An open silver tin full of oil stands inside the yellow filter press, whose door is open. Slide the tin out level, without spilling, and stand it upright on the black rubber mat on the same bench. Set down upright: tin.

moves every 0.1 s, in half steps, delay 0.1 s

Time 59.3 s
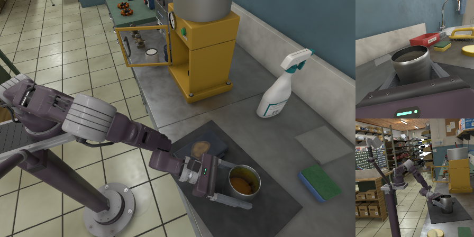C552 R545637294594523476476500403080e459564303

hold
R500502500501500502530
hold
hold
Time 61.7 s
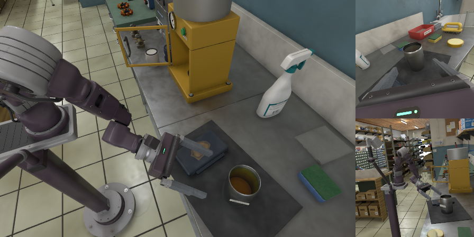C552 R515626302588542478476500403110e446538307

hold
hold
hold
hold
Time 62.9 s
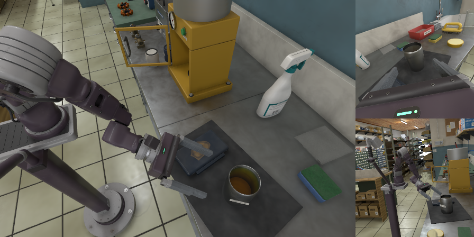C552 R516626302588542478476500403110e446538307

done
